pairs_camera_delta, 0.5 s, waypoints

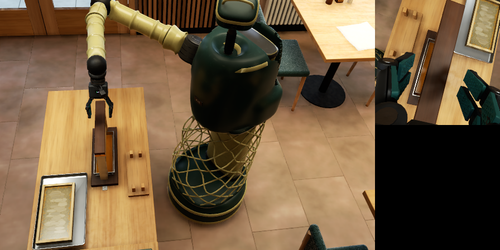R -401 -53 1714, -5 89 46, -99 3 -16, 80. Base. Camera 1622, 7 -64 -77

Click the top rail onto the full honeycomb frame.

position x=+52 y=-67 z=-9 rotation rx=+0.7 ry=-6.5 rz=+7.9 | base forward=+0 left=+0 turn_left=+0.0
